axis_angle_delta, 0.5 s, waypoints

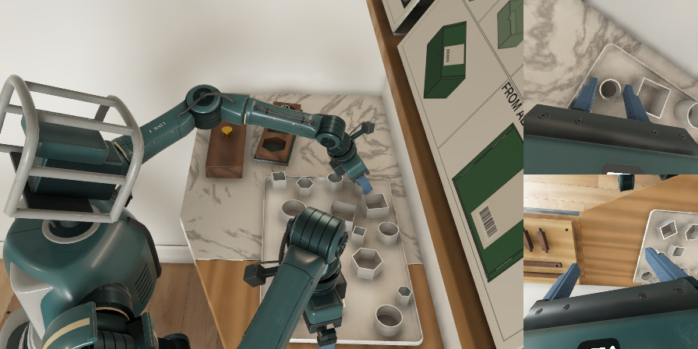R 370 -300 247, 0 0 -100, 0 100 0, 110. L 706 207 41, 50 2 -87, 5 -100 1, 44. Base. Camera 162 -763 986, 21 73 -65, 96 -27 0

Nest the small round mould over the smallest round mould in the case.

left position: 0.0 0.0 0.4; gripper: 2.5
